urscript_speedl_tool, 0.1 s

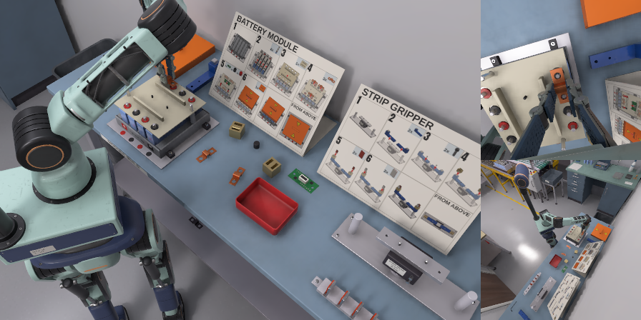R -243 925 1048, 1 100 -1, 68 0 74, 21. Base. Camera 1914, 0 80 60, 100 0 0

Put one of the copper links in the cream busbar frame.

speedl(in_tool([0.003, 0.002, 0.032, 0.00, 0.00, 0.00]), a=5)
rq_move(235)
set_base([0.000, 0.000, 0.00])
